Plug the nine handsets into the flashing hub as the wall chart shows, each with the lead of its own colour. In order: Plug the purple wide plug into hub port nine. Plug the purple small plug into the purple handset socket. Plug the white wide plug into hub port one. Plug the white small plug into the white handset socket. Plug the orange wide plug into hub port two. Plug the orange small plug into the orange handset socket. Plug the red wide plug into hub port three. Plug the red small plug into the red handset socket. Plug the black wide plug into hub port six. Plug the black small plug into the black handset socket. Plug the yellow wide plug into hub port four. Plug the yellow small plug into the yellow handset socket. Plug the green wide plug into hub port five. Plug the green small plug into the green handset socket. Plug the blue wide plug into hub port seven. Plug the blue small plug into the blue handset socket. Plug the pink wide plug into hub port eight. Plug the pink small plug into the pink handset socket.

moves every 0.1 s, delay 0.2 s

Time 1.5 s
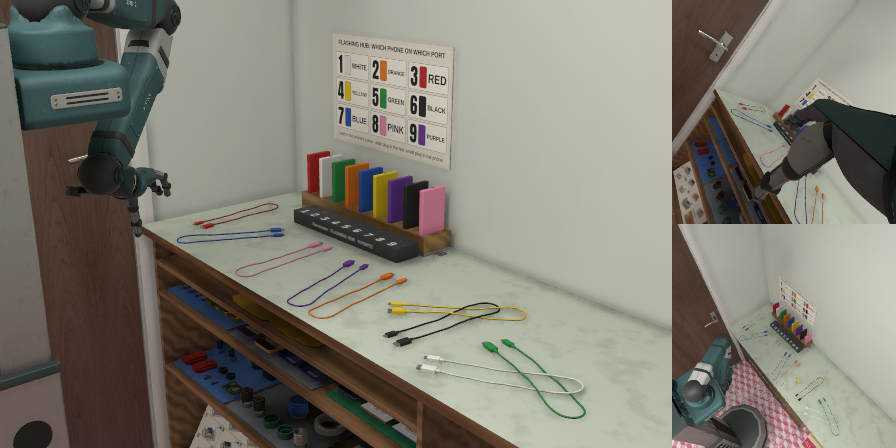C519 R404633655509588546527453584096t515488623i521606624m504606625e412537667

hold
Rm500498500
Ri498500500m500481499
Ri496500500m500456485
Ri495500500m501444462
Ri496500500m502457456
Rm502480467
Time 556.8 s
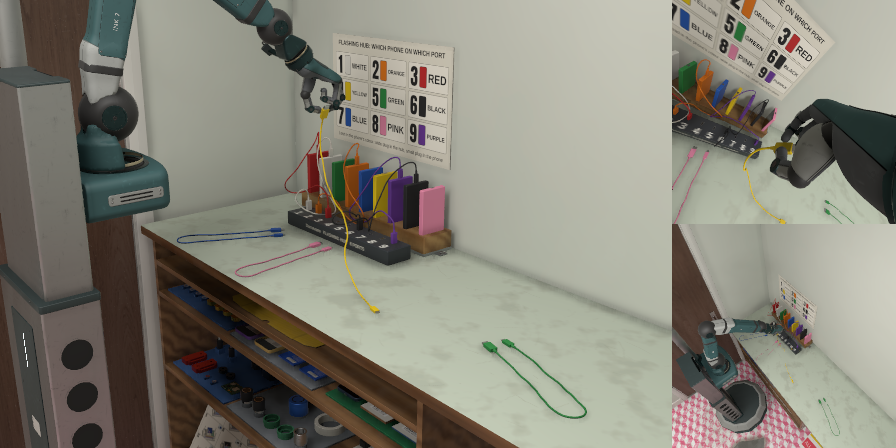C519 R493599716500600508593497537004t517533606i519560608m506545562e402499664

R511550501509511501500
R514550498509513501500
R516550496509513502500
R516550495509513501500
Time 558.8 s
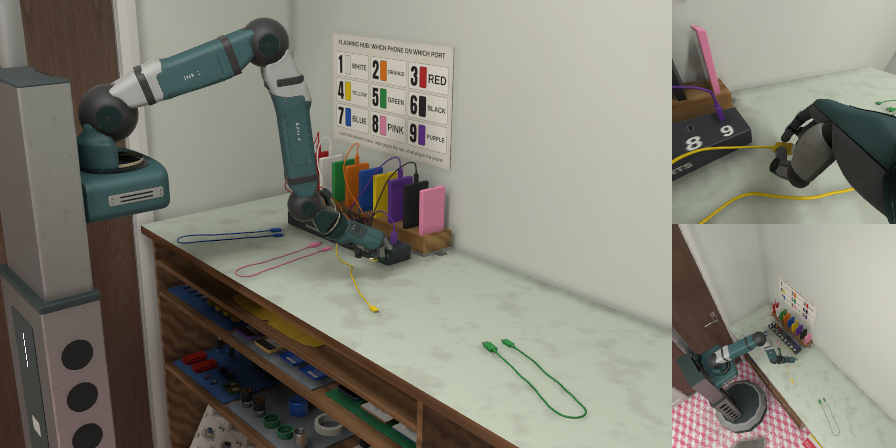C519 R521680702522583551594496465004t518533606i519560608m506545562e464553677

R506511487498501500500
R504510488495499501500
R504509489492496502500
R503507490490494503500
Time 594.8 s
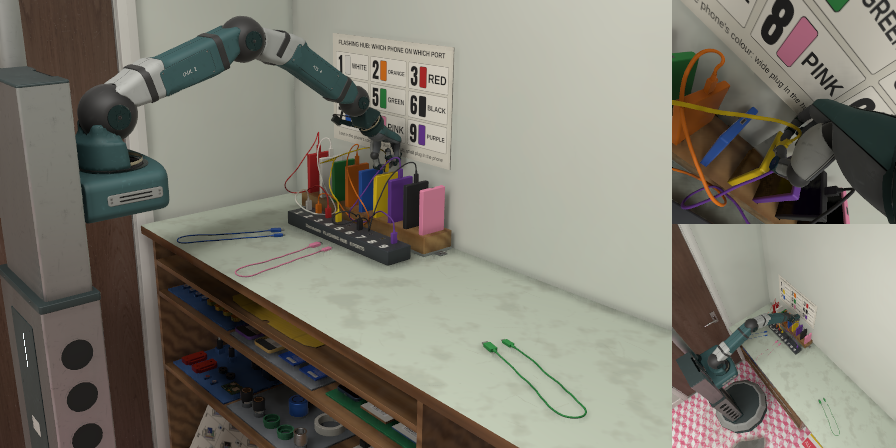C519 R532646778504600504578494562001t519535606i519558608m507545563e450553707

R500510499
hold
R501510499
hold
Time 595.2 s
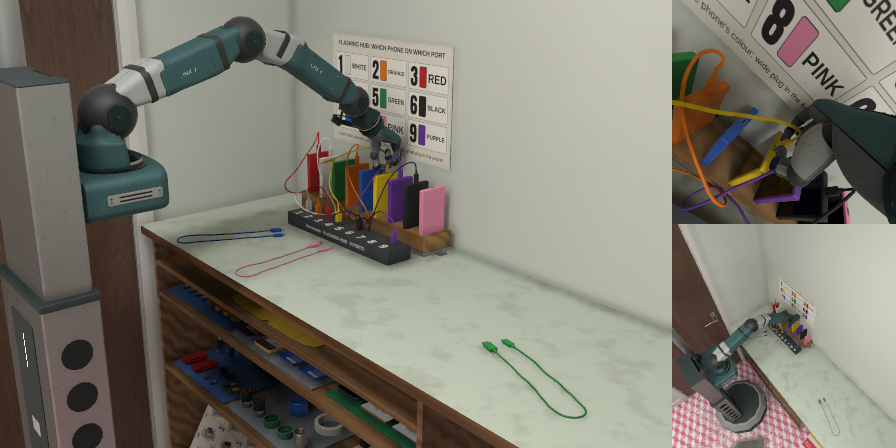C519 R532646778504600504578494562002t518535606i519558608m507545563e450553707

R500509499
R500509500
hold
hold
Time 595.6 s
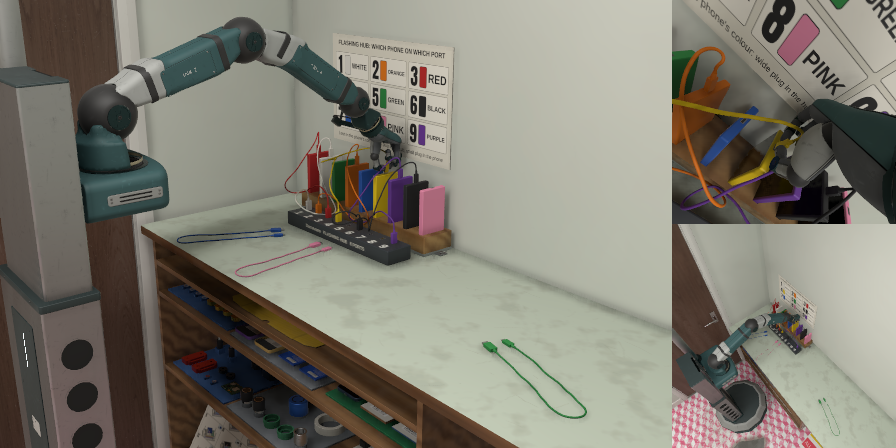C519 R533646778504600504578494562002t518535606i519558608m507545563e450554707

R500510499
hold
hold
hold
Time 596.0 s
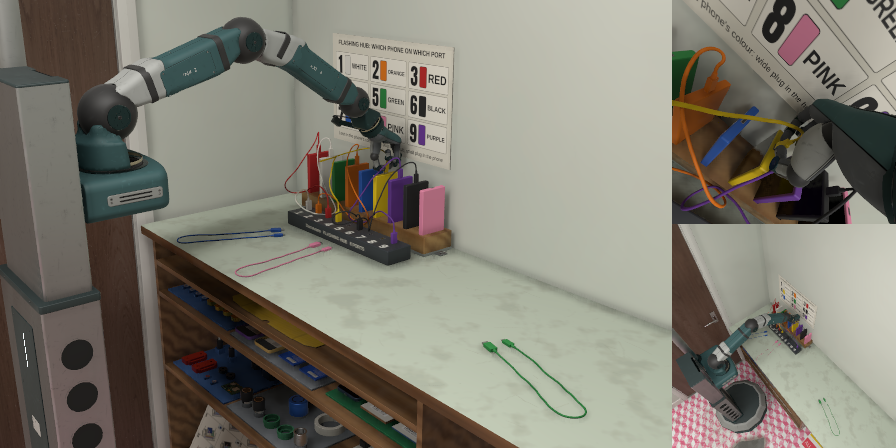C519 R532647778504600504578494562002t519535606i519558608m507545563e450554707

hold
hold
hold
hold
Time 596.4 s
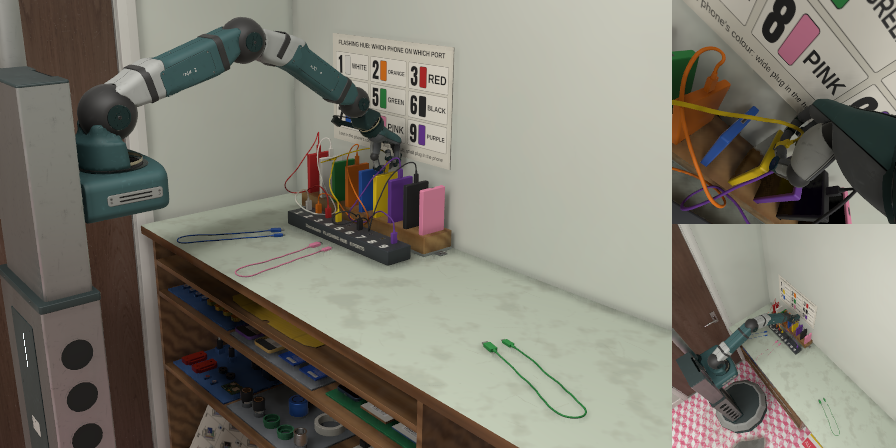C519 R532647778504600504578494562002t519535606i519558608m507545563e450554707

hold
R500508500501502502500
R499508500502504503500
R499507501502503502500
R499507501
R498508502
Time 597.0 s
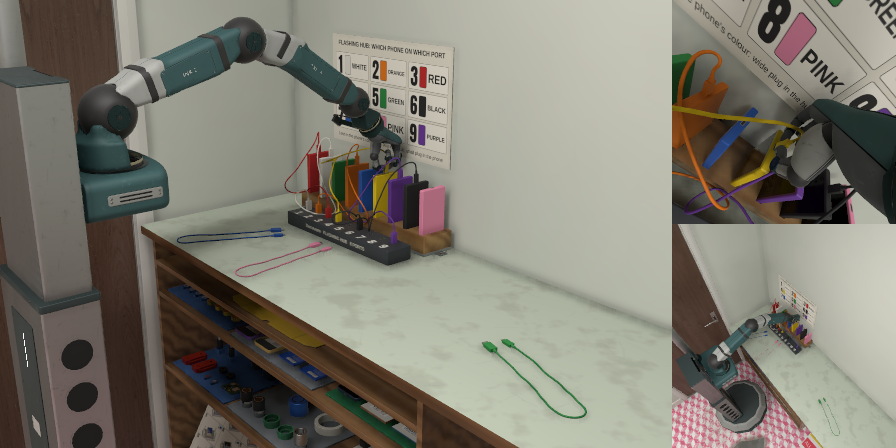C519 R532647778502600506580495559002t518535606i519558608m507545563e450554707

R498508502500500501500
hold
R499509501
R499507501
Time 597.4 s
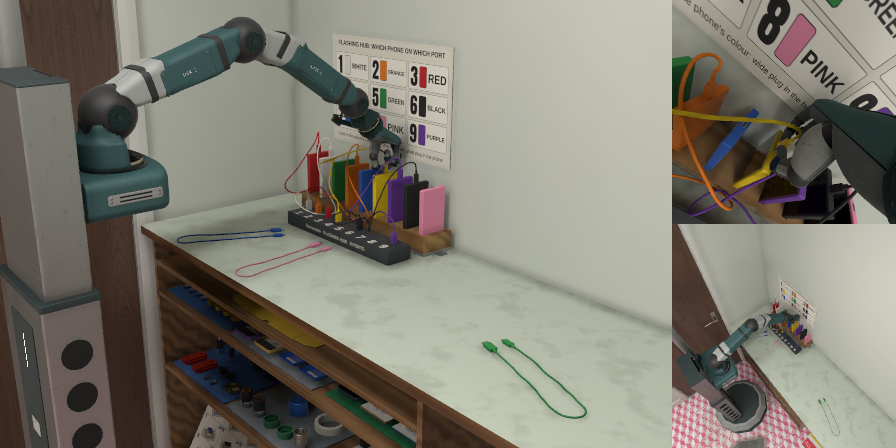C519 R532647779502600507581494559001t518535606i519558608m507545563e450554707

R499507501
hold
hold
hold
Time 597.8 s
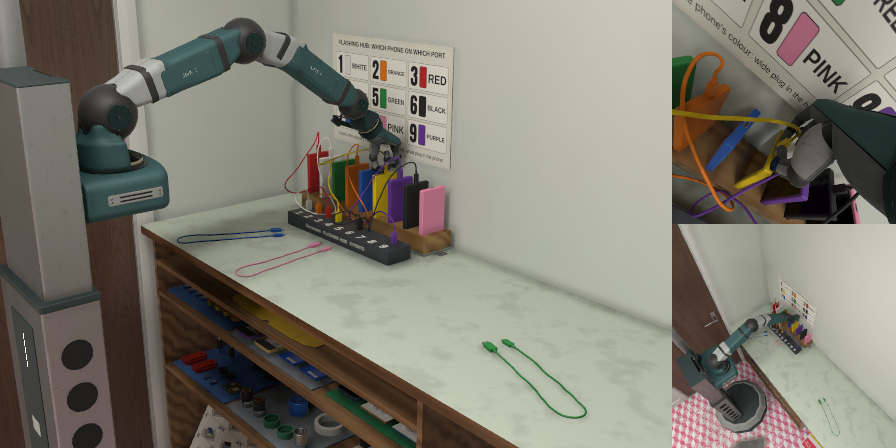C519 R532647779502600507581494559001t518535606i519557608m507545563e450554707

hold
R500503499499499500500
R501500499498498500500t502517491
R501500499t501513494i501489493m500500502
Rt500504497i500497497m500499507
Rt500498500i500504499m499500508
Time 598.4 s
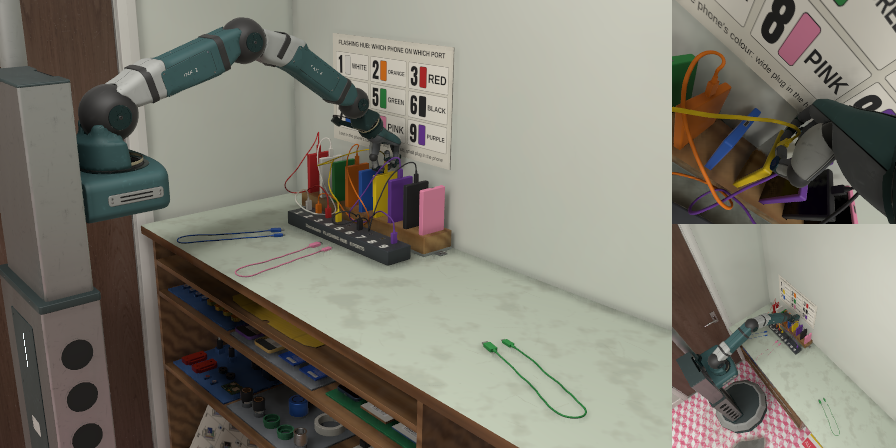C519 R532647779502600505580495560001t518535606i519557608m507545563e450554707

Rt500497501m500499505
Rt500496501i499505500m500500502
R501498501m500500502
R503491499t500499500i499505501
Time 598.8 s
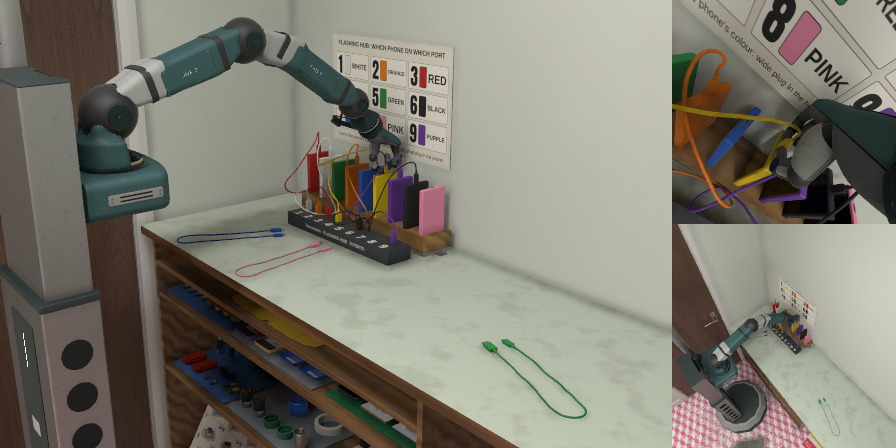C519 R531648779502600505580495560004t517532607i518559607m506544570e450554707

R504482496500500499500m500500502
R501471494t500501500i499505501m500500502
R498465493499500500500m500500502
R497463487i500501500
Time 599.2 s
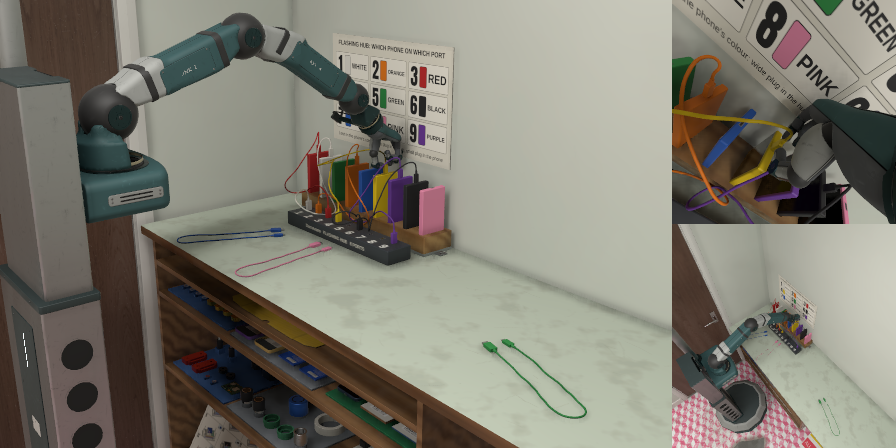C519 R532641777503600505580494560007t517531607i518563608m506544573e448549705

R498465478499502500500t500495501i500503500
R503476464499504500500i500502500
R509489453499505500500t500496500
R512497450499506500500t500499499
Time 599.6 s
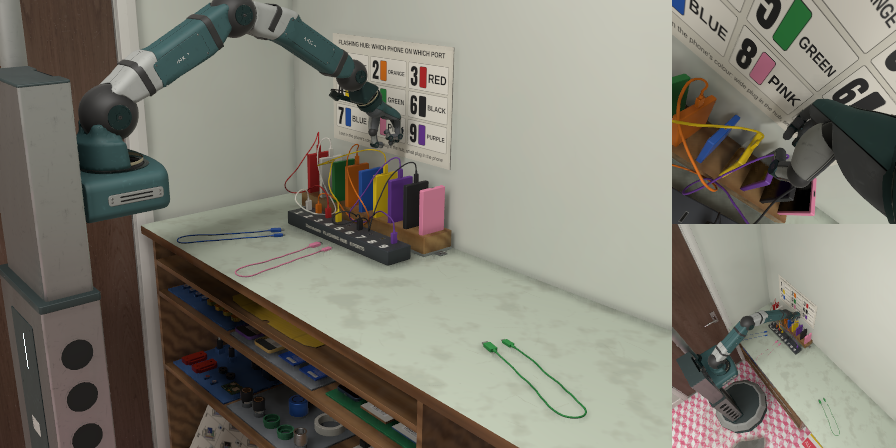C519 R531628770504600504581495559010t517530607i518566608m506544574e446539701

R513499448498506500500
R513501447498506499500
R513503447498506499500
R513507448498507500500
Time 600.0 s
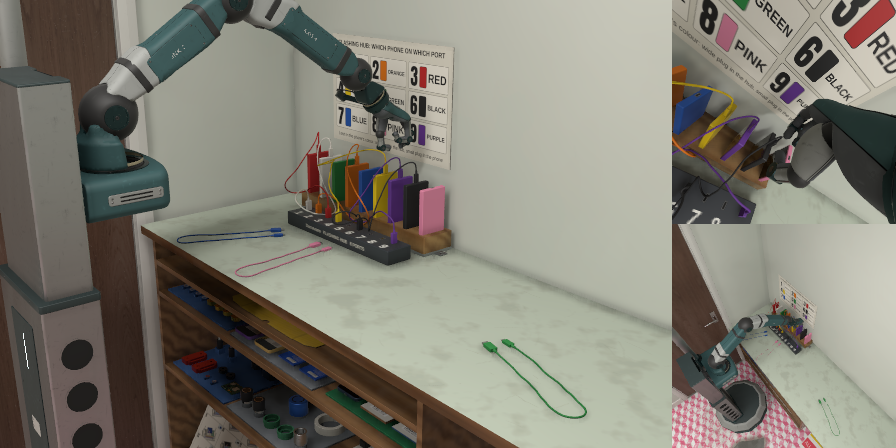C519 R536626748505600502586495551013t518528607i517567608m506544574e445531692

R514511448498507500500
R513516449498507499500
R512519450499507499500
R512519450498507500500
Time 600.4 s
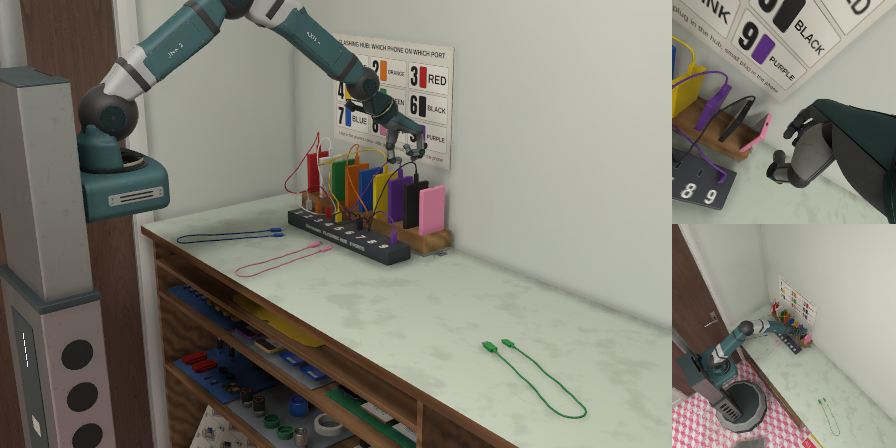C519 R542630727506600499590495543013t518528607i517567608m506544574e447529684

R512519449498507500500
R512519450498507499500
R512519450498507499500
R512519450498507500500
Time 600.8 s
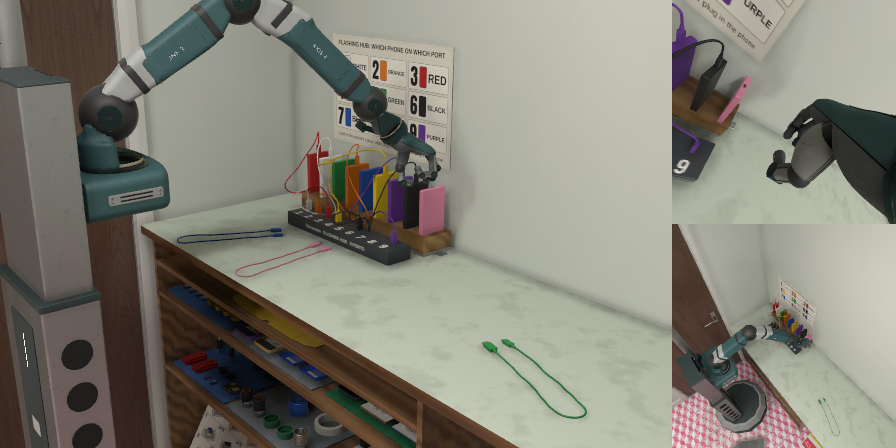C519 R547638706506600497594495533013t518528607i517567608m506544574e452530676

R512519450498507500500
R512520450498507499500
R512519450498507499500
R512519450498507500500
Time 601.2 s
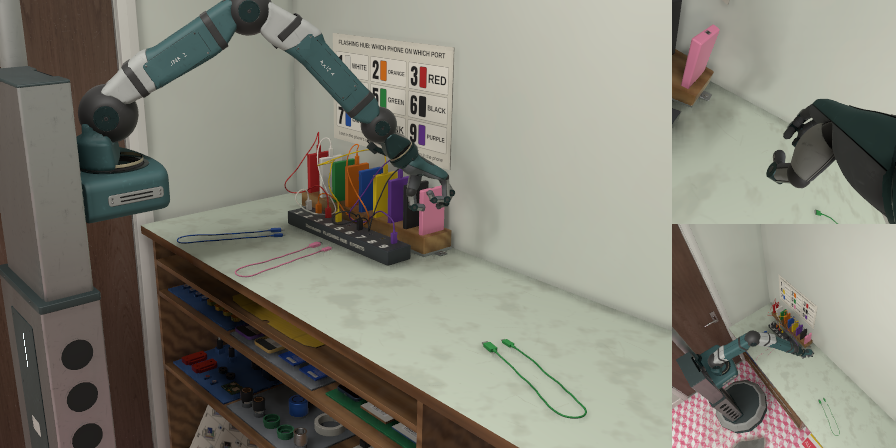C519 R552647685506600494597496524013t518528607i517567608m506544574e457535669

R512519450498506500500
R511519450498506500500
R511519450499507499500
R511519450499507499500
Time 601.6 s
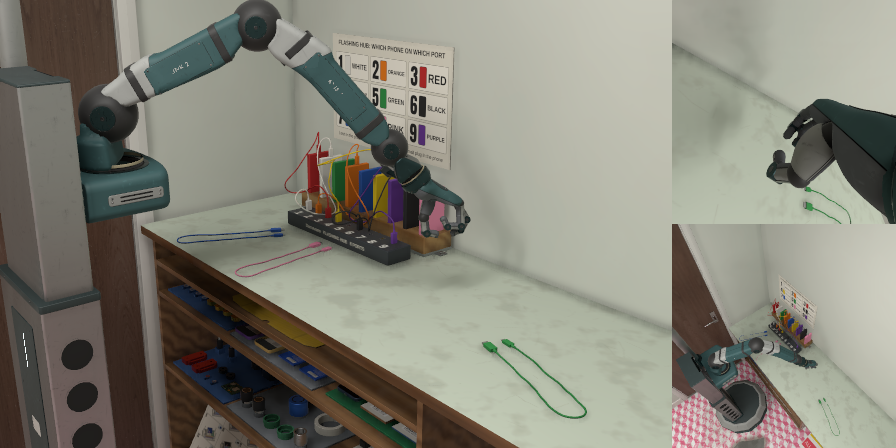C519 R558656662505600491599496513013t518528607i517567608m506544574e463544658

R512519450498506500500
R512519451498506500500
R511519450498506500500
R511519450498506499500
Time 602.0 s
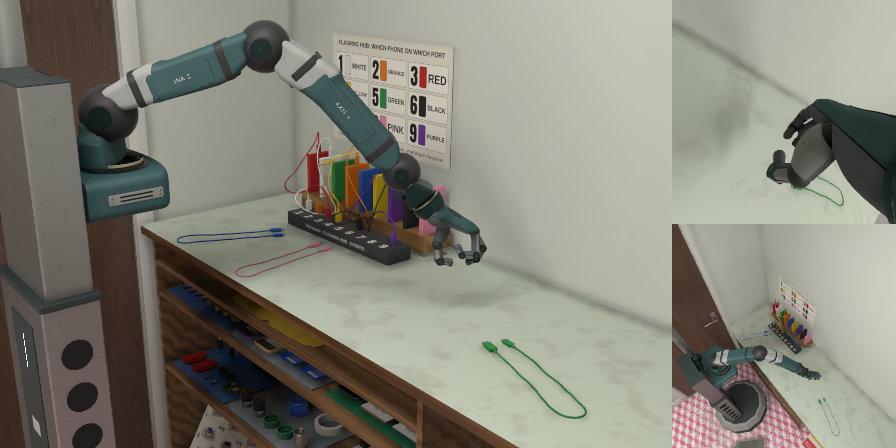C519 R563664641504599489600497504013t518528607i517567608m506544574e467554648

R511519451498505499500
R511519452498505500500
R510518454499505500500
R509516459499504500500
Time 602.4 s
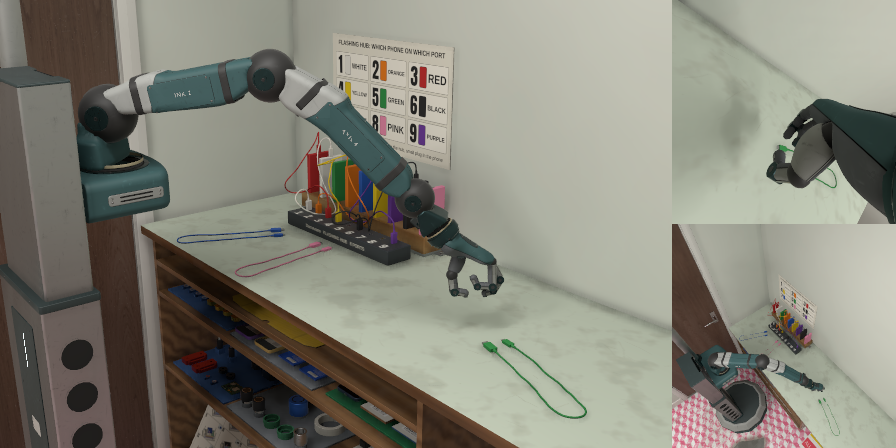C519 R567672623503599487600497497013t518528607i517567608m506544574e469563641

R508513465499503499500
R506510472499503499500
R504507480
R502504489
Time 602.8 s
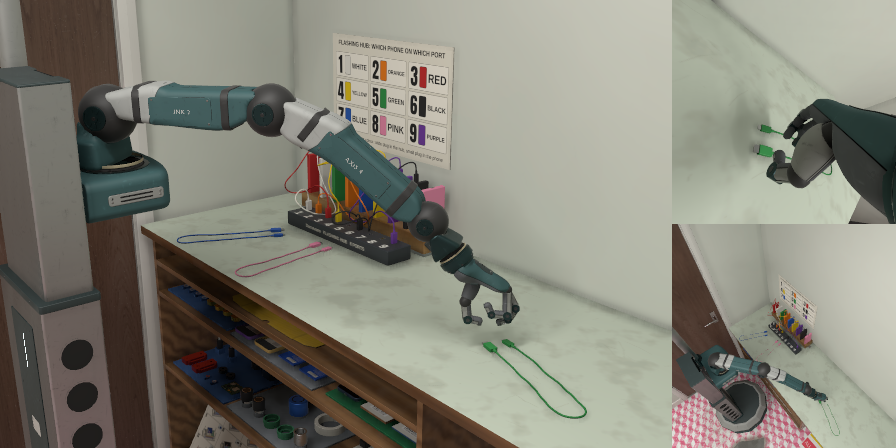C519 R572679605502599485599497490013t518528607i517567608m506544574e469581633

hold
R500500499500500500500
hold
hold
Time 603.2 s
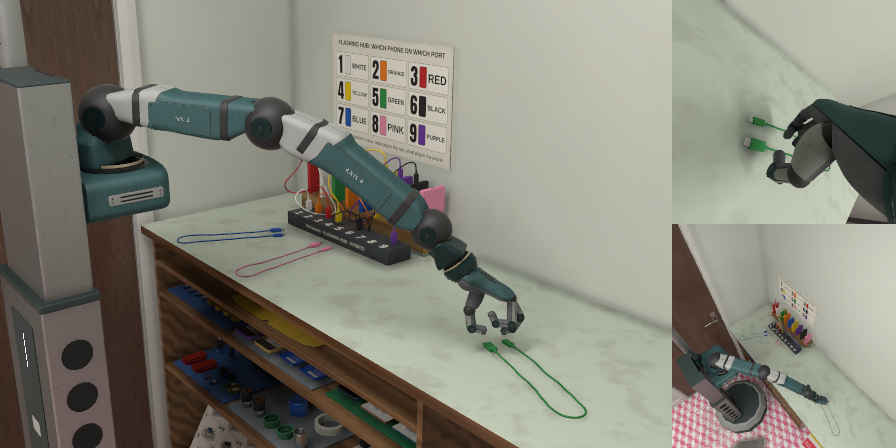C519 R572680602502599485599497489013t518528607i517567608m506544574e469584632

R500509505498497500500
R500517510496494500500
R500519509496495500500
R500515506498496500500
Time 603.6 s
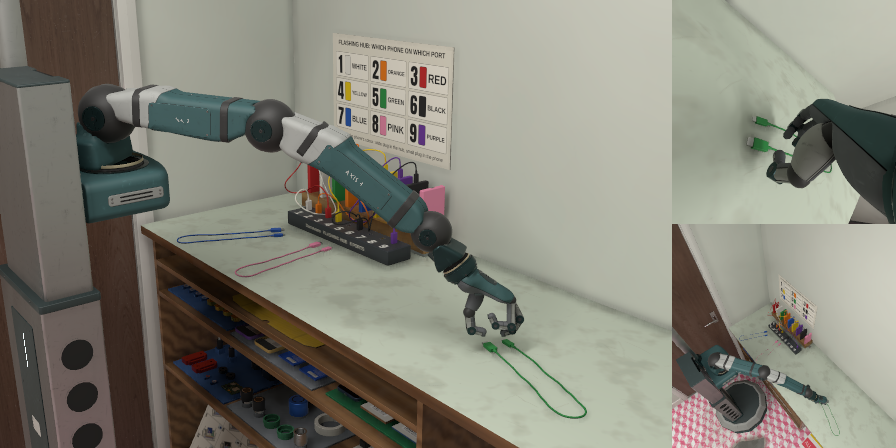C519 R572683604502598482600497494013t518528607i517567608m506544574e469587633

R500511504499498500500
R500509502
R500508501
R500507500
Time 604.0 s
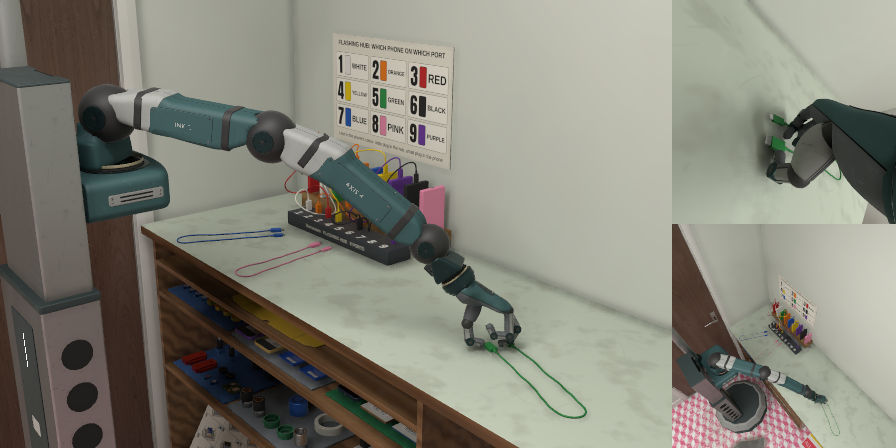C519 R572689605503598480600497497013t518528607i517567608m506544574e469592634

R501503500
R500503500
hold
Rt500505500i500495500
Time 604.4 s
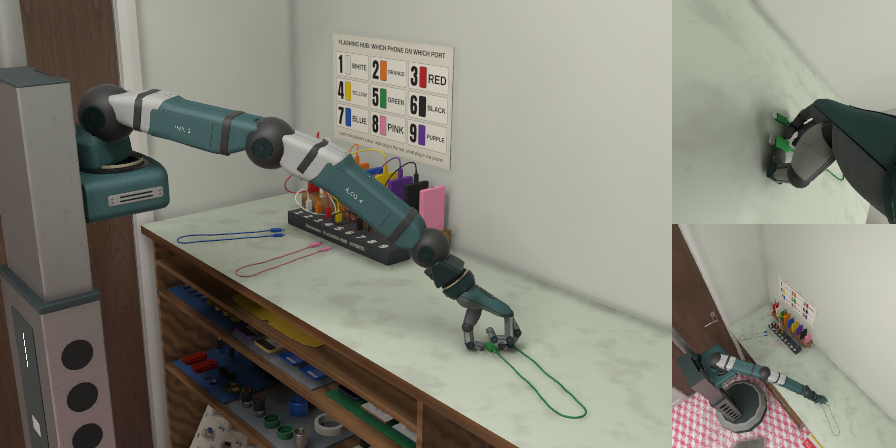C519 R572690605503598480600497497012t517528606i518566608m506544574e469594634

hold
hold
R499503500i501495500
Rt500499500i500500501
Ri500499499m500500499
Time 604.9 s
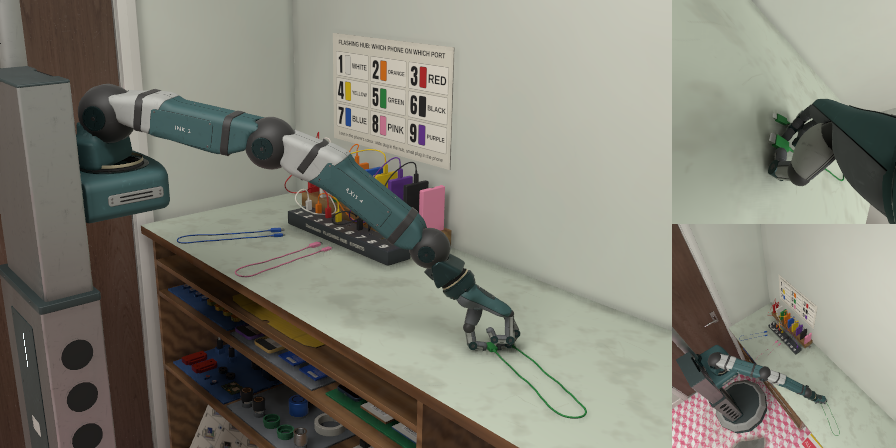C519 R573690606503598480600496497006t517532606i518562608m506544574e469594634

Rt500500499i500498499m500500497
R499501500
R499498500t501502499i501497499m500500497
R499496500i500497500m500500497
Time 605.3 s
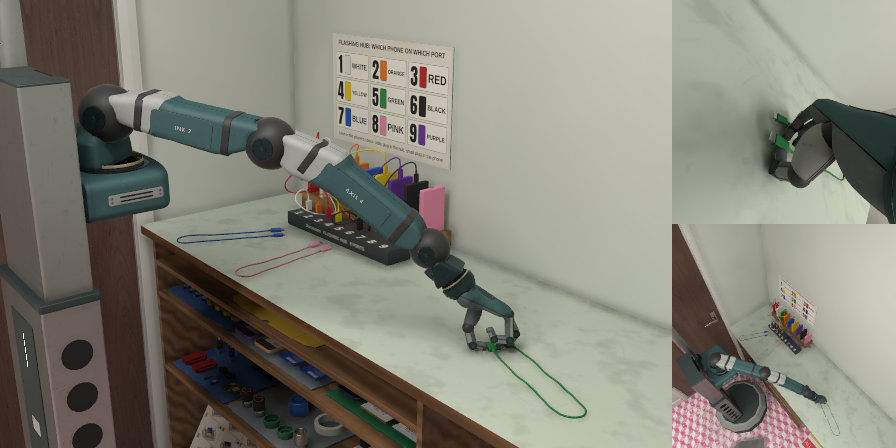C519 R573690606503598480600496497006t517531605i518561607m506544572e469594634

R500495500m500500497
Rt500501500i500498500m500500497
hold
hold
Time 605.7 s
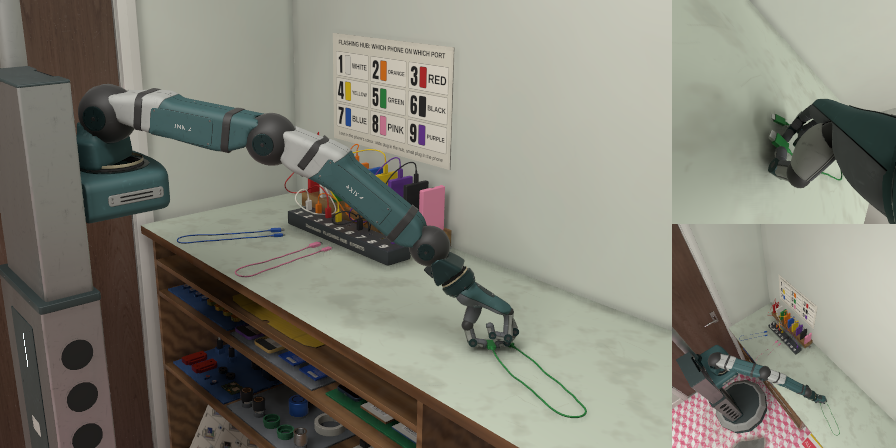C519 R572689606503598480600497497005t518532605i518560608m506544569e469592634

R490499511501500500500
R480498523502500500500t500502500i501497499
R474497528503500500500i501496499
R471498529503500500500t500503499i501496498m500500499
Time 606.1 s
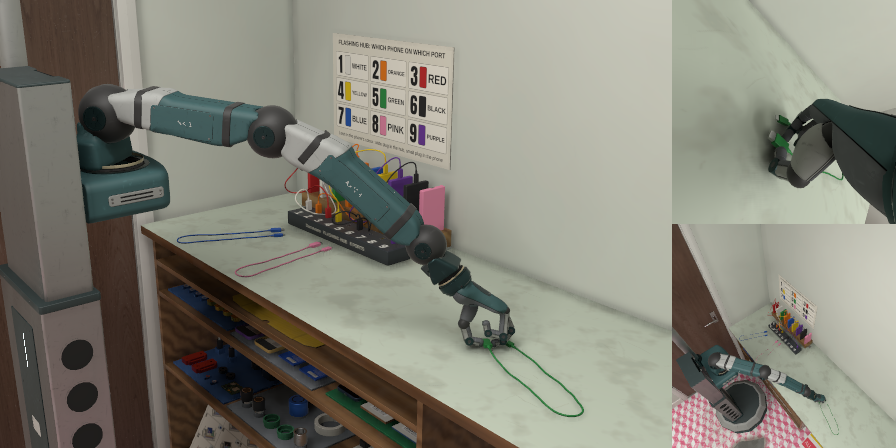C519 R570689609503598481600497497005t518532606i518560608m506544567e470588634

R469499530503500500500i501495498m500500498
R466499530503500500500t500504498m500500497
R463499530503500501500t500505498i501494497
R461500530503500501500m500501498
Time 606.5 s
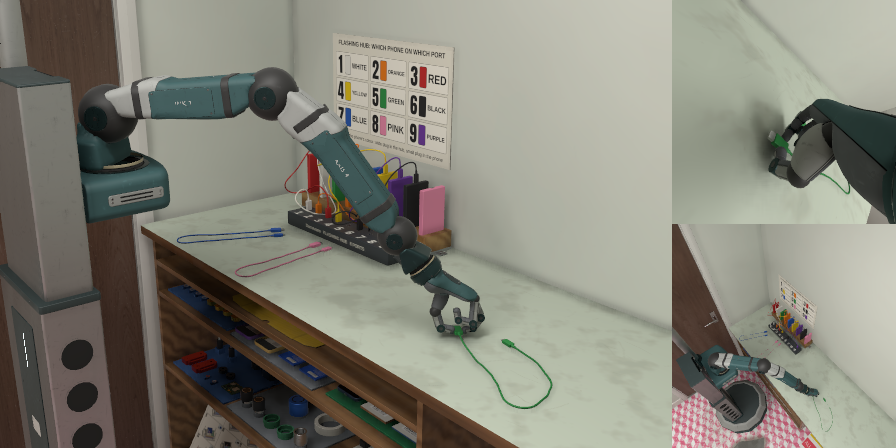C519 R557688621504599485600496497004t518533606i519560608m506544566e470571638

R460500530503499501500
R459500530503499501500m500501499
R460500530503499500500
R460501529503499500500
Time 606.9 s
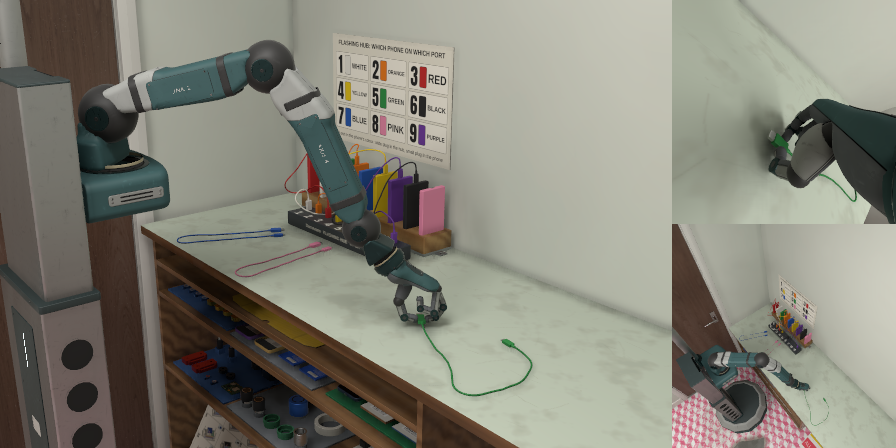C519 R540687634504599489600496498004t518533606i519560608m506545564e468559643

R460501530502498501500
R461501530502498501500
R464500530503497501500
R467501529503497501500
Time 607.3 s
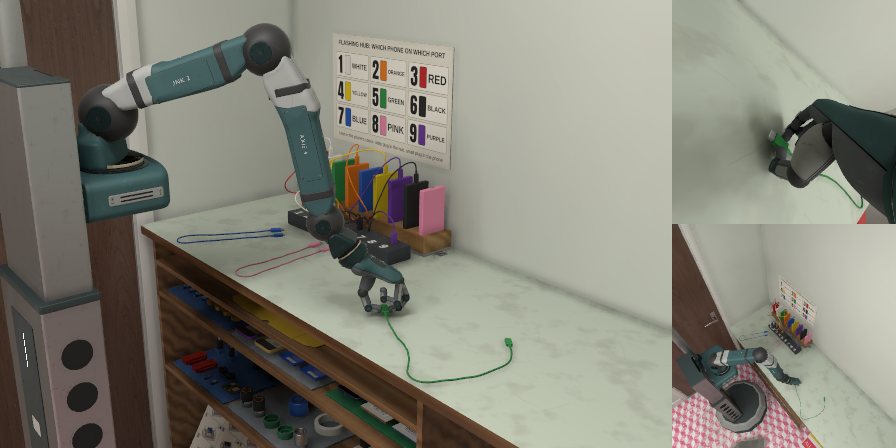C519 R520688648504600493600496500005t518533606i519560608m506545563e466551650

R470501529502497500500
R472502529502496500500t500504498
R474502529502496501500t499502499i500496498
R476502529502496501500t499501499i500497498m500499501
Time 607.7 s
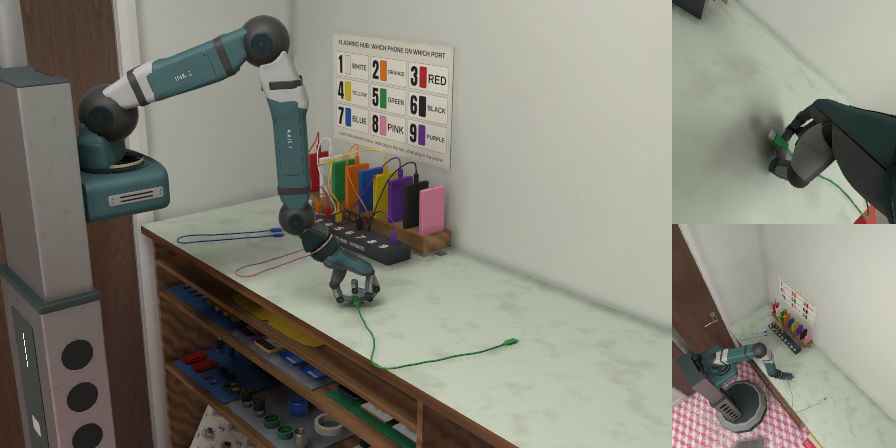C519 R508688658504600496600496504005t518533606i519560608m506545563e466549655

R478501528502496501500m500499502
R480501527502495500500m500499503
R485502526501495500500
R488502524501495501500
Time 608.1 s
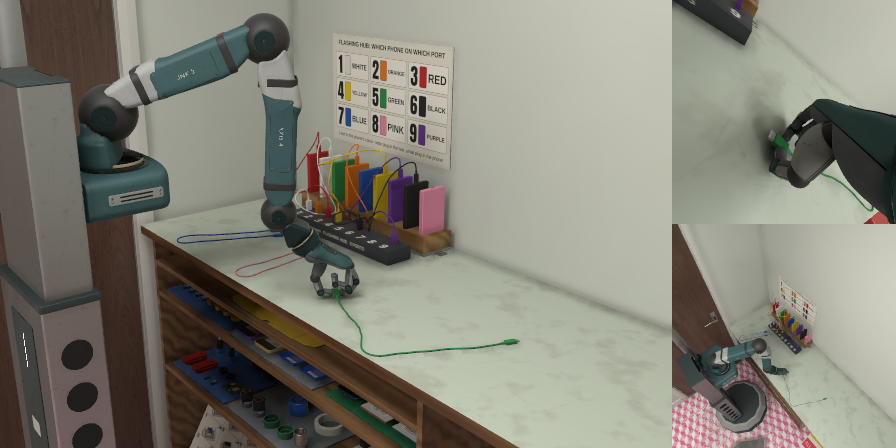C519 R498688670503600499599497510004t518533606i518560608m506544564e465549663

R492502521501495500500
R494502519500495500500
R494502519500495500500
R494501519500495500500
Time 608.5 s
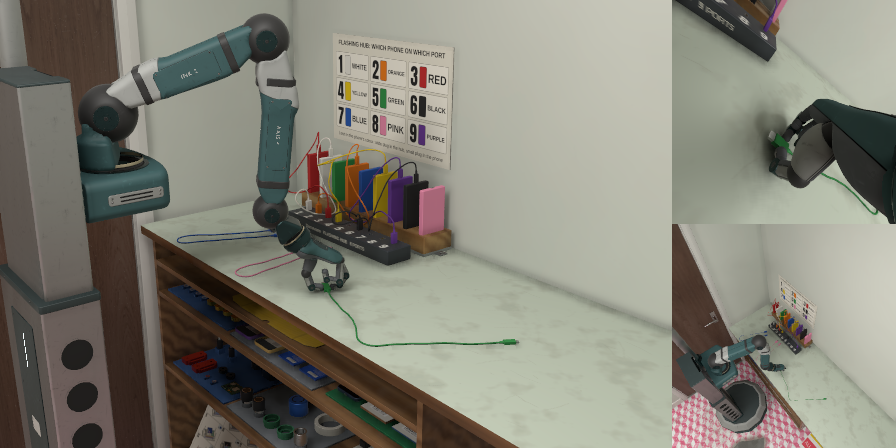C519 R493689680504600500598496519004t518533606i518560608m506544566e465550671

R494501519500495500500
R495501517500496500500t500501500
R497501511t500501500i500499500
R499500505500499500500t500499500i500501500
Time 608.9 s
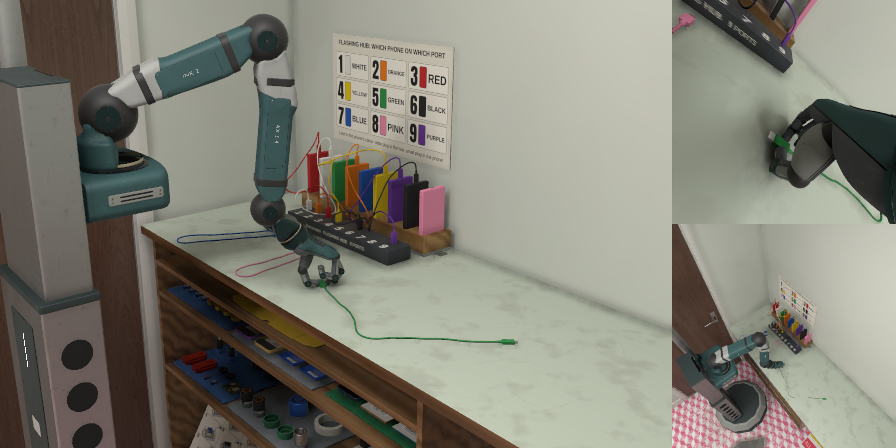C519 R491690687504600501597496525004t518533606i518560608m506544566e464550676

Rt500497500i500504500
Rt500495500i500505500
hold
Rt500498500i499503500m500500503
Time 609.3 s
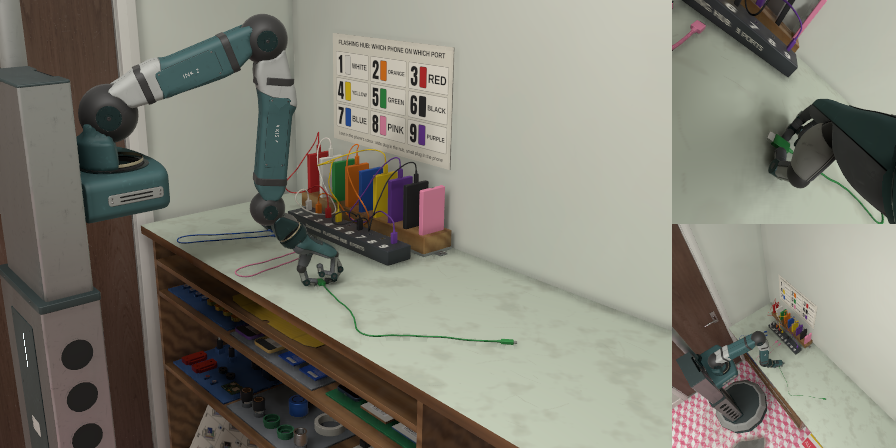C519 R490690689503600501596496527009t518530606i518563608m506544566e463550678

Rm500500505
Rm500500505
Rm500500504
Rm500500503
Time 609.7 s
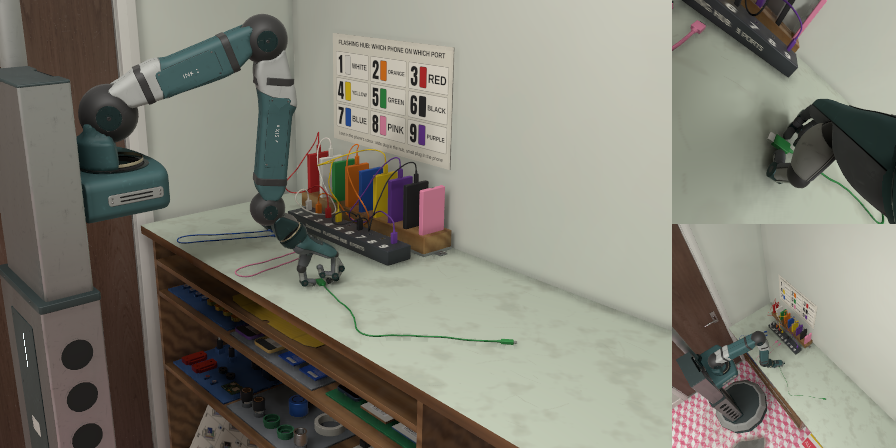C519 R490690689503600501596496527012t518528606i517566608m506544570e463550678

hold
Rm500500502
R500499500
R500490500
R500480500t500501500i500499500
R499471500499499501500
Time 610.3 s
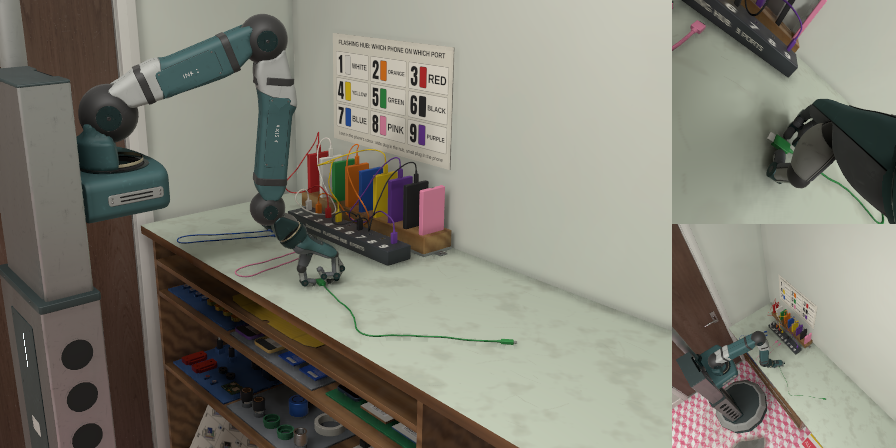C519 R490690689503600501596496527012t518528606i517566608m506544574e463550678

R500468500498497501500
R500476501494493502500
R500487502491488504500
R501494503489486505500
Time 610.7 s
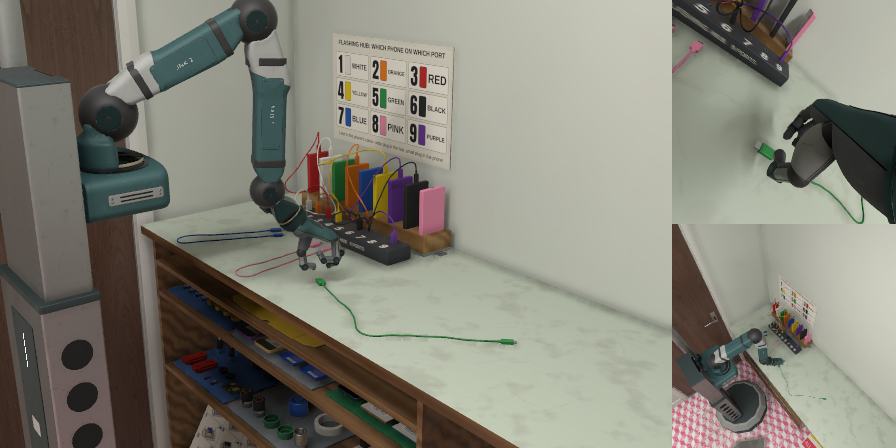C519 R490679689503600499596497529011t518529606i517566608m506544574e458539676

R501497502489485505500
R500499502490485505500
R500500502490485505500
R500500502491485505500
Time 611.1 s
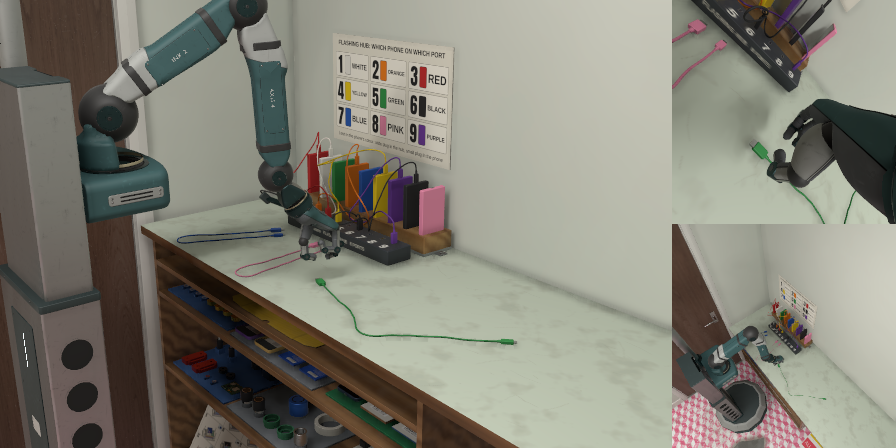C519 R490675689498598483587510549011t518529606i517566608m506544574e453533677

R500500503491485505500
R500500503491485505500
R500499502492485504500
R500500502492484505500
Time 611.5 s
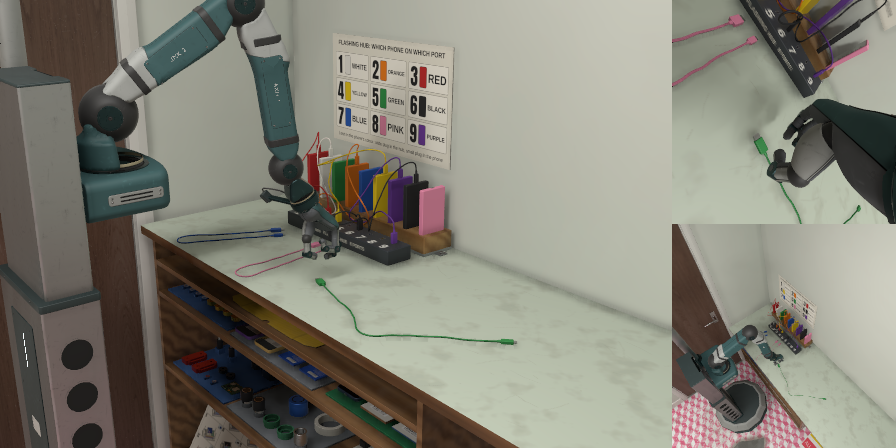C519 R490675689497595470575522563011t518529606i517566608m506544574e452532678

R500500503492484505500
R499500503493484505500
R499500502493484505500
R500500502493484505500
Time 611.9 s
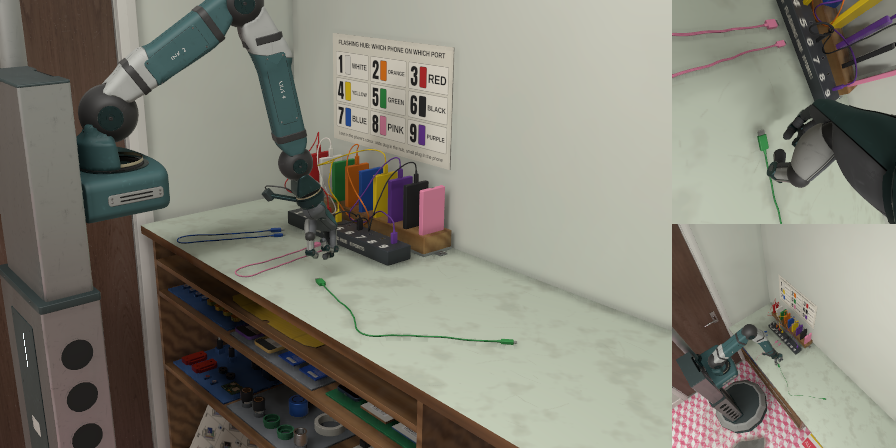C519 R490675690499591458556535575011t518529606i517566608m506544574e452532679

R500500502494484506500
R499500502494484506500
R499501502494483505500
R500501502495483505500
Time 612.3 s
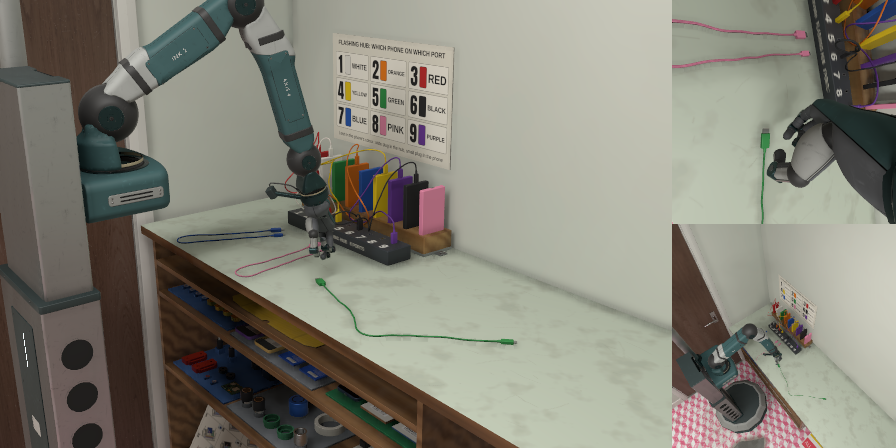C519 R490674690504586448531548582011t518529606i517566608m506544574e452533681

R500500502495484506500
R500500502495484506500
R499500502496483506500
R499500502496483506500
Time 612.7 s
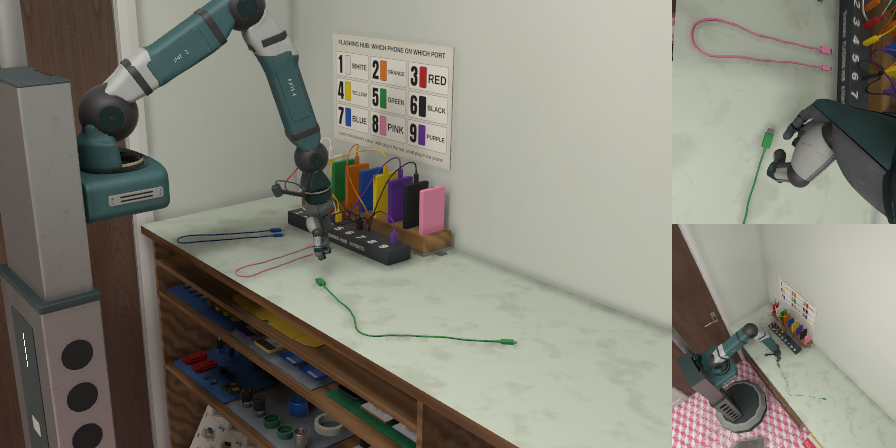C519 R490674691511582444505556583011t518529606i517566608m506544574e453535683

R499500501496483507500
R499500501497483507500
R500500502497483507500
R499501502498484507500
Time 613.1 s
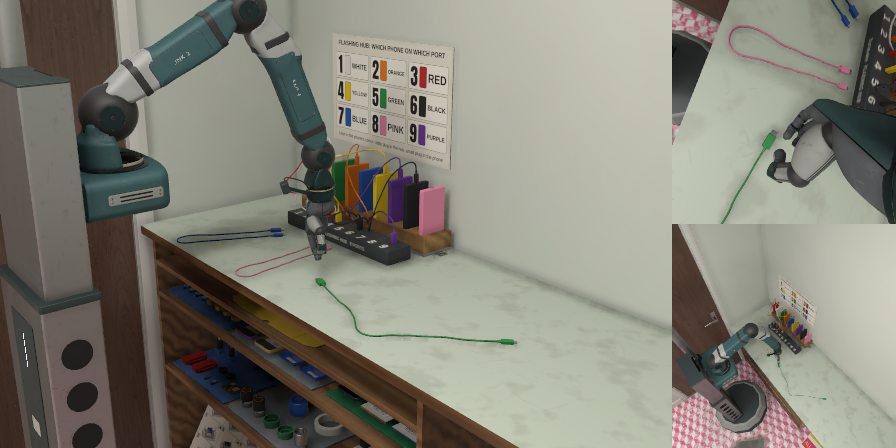C519 R490674692517580443482560578011t518529606i517566608m506544574e453536684

R499501501498484507500
R499500501498483507500
R500499502499483507500
R499500502499484508500
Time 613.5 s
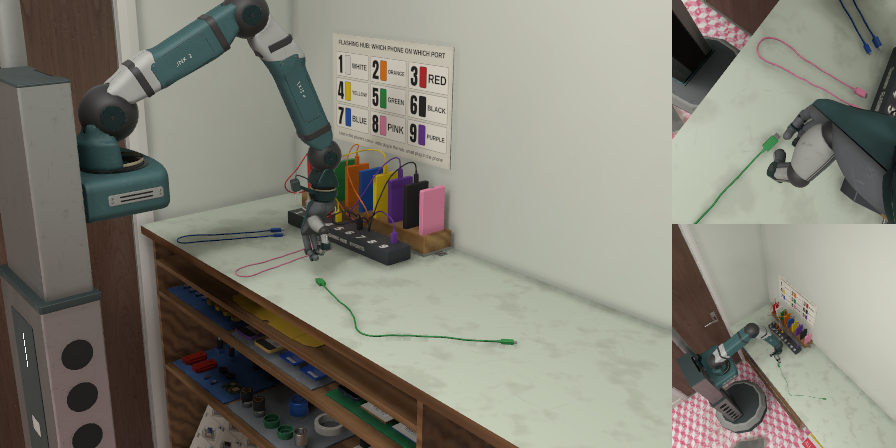C519 R490675692523580445457559568011t518529606i517566608m506544574e454539686

R499500502499484508500
R500500501500484508500
R499500501500484508500
R499500501500484509500
